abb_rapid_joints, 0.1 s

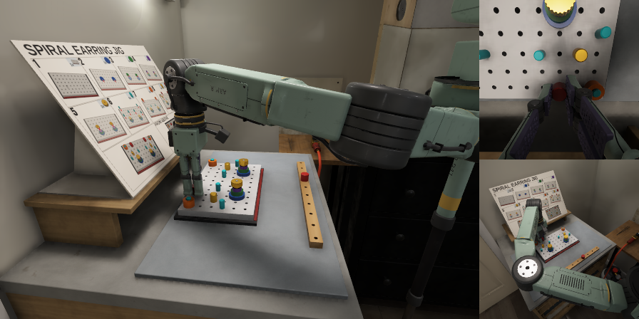R joints -50 101 85 86 79 95 143, 787 61 55, 0 0 -100, 0 100 0, 19. Torso joints 619. Base. Camera 601 588 345, 14 -91 -38, -99 -14 -1
MoveAbsJ [-49.9,101.2,85.3,85.7,79.1,95.3,143.0], vmax, fine, tool0;
g_MoveTo 18.6;
Set_torso [619.0];
Set_base [0.0,0.0,0.0];

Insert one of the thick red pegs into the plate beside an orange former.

MoveAbsJ [-50.0,100.9,85.6,85.9,79.3,95.0,142.9], vmax, fine, tool0;
g_MoveTo 0.4;
Set_base [-0.1,0.2,0.0];
